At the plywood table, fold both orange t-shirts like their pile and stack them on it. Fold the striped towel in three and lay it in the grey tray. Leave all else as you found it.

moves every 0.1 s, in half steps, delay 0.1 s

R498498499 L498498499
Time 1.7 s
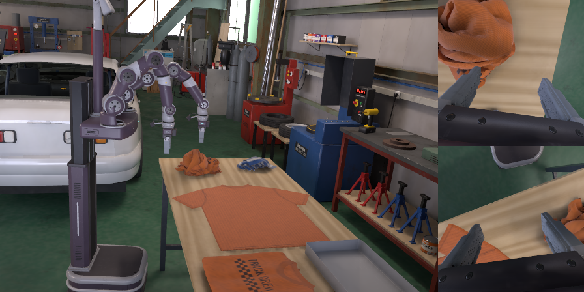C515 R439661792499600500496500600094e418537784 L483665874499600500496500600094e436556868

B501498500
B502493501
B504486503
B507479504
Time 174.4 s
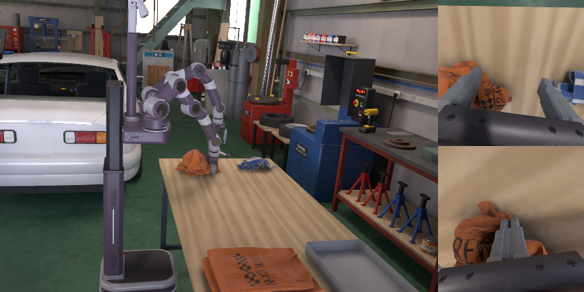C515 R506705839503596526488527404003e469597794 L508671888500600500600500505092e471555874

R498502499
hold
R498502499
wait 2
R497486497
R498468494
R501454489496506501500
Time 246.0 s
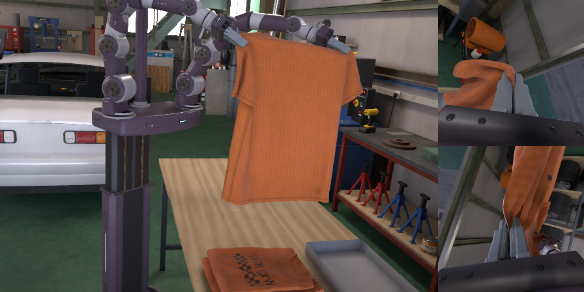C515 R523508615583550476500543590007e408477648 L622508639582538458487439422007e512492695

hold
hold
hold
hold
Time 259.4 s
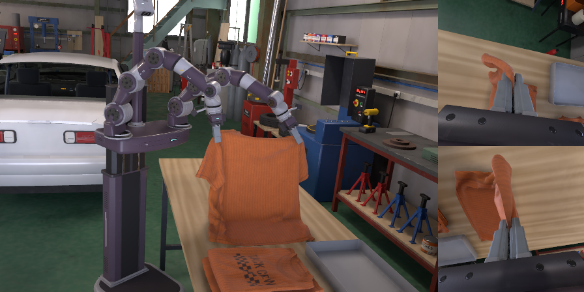C515 R506614685516598507477497597007e435528697 L602615709557582496518483403007e511548744

R502498477 L503496476 B490507500
R502498479 L502496479 B490506500
R502498479 L502498479 B491506500
R501498481 L501498481 B491506500
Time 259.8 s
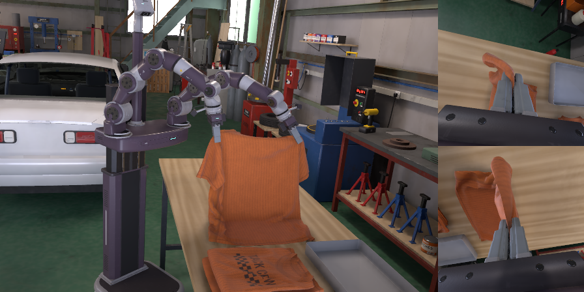C515 R505614686516598507477497597007e435530699 L602615709558582496518483403007e511551746

R501498481 L501496483 B492505500
R501498483 L502498485 B493504500
R500498485 L499496484500500500500 B494504500
R500498485 L499498484 B494504500
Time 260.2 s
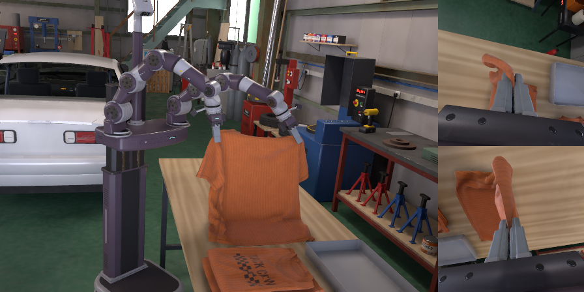C515 R505614686516598507477497597007e435531702 L602615709558582496518483403007e511555748

R501498487 L499498488 B494504500
R499498490 L500496492 B495503500
R498498492 L498496494 B496502500
R498498492 L498498492 B497502500
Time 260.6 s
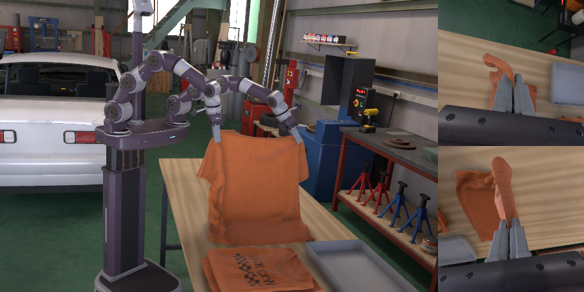C515 R505614686516598507477497597007e435532703 L602615709557582496518483403007e511558749

R498498494 L498498492 B498502500
R499498496 B499501500
L498496499 B499501500
hold
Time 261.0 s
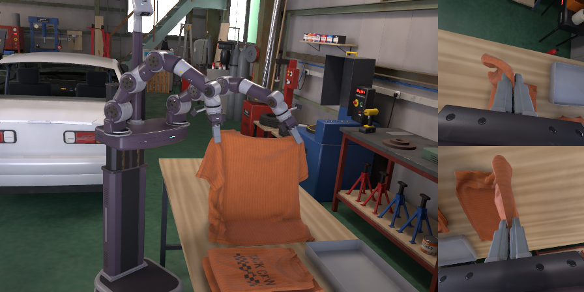C515 R505615686516598507477497597007e435532704 L602615709557582496518483403007e511559749

hold
hold
L496498501
hold
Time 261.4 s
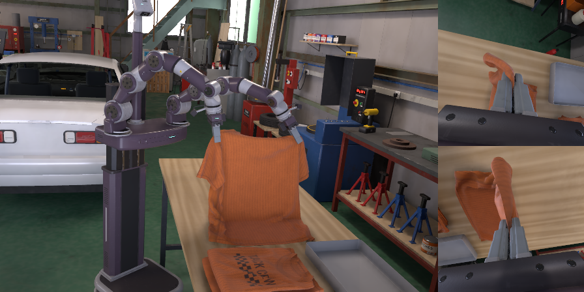C515 R505614686516598507477497597007e435532704 L602615709558582496518483403007e511559749

hold
hold
hold
hold
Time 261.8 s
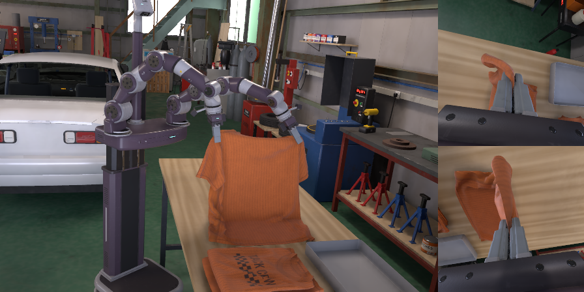C515 R505615686516598507477497597007e435532704 L603615709557582496518483403007e511559749

R493508512 L493506512499500502500
R491518528498500501500 L489518528495502506500
R488528539496500501500 L489526541493502506500
R489534547494500502500 L487532548492502509500
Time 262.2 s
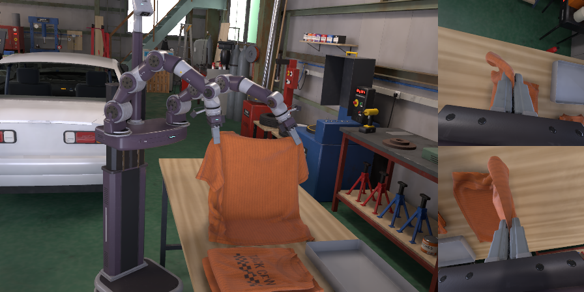C515 R505618689516599505477498597007e435532705 L602618712555583494518481403007e511557752

R487536549494500502500 L485536548490504509500
R487538548496500501500 L485536548492504509500
R486538546496500501500 L486536546493502510500
R486538544496500501500 L486538544493502510500
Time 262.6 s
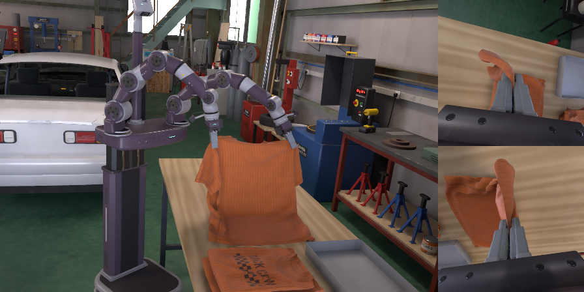C515 R503626700514599501477502597007e436532710 L599626723549586487517476404007e511552759

R486540546496500501500 L486538546495502510500
R486540546 L486538546496502509500
R486540546 L486540546500502508500
R486540544501500502500 L486540544504500507500
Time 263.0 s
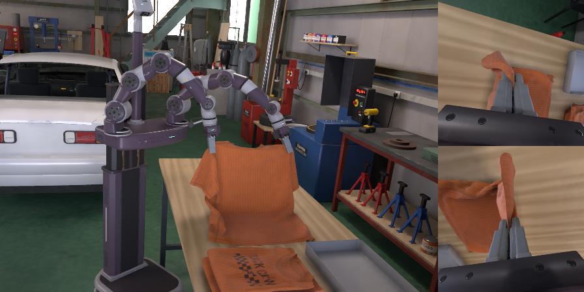C515 R501634709514599499477504597007e438534716 L597634732543589483517474405007e514552765

R484542544501500504500 L486540544506498507500
R486544544503500503500 L486542544507500508500
R488542543 L488542543507500508500
R486542544502500501500 L488542543506498507500
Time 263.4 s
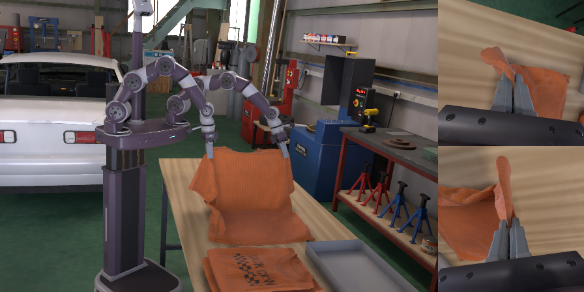C515 R498645720511599499477503597007e442538720 L594645743537592487519479404007e516555768

R486544544503500503500 L486542544506498507500
R488544543 L486542544506500507500
R485544542501500502500 L488544543505500509500
R485544542501500502500 L487544541505500509500
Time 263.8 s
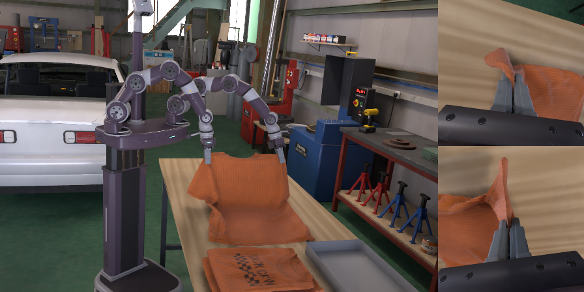C515 R496655729509600500477502597007e446543725 L592655753532594491520484403007e519559771

R487544541503500503500 L487544541505500509500
R487544541 L487544541505500509500
R487544541501500502500 L487544541505498509500
R487544541501500502500 L487544541505498509500
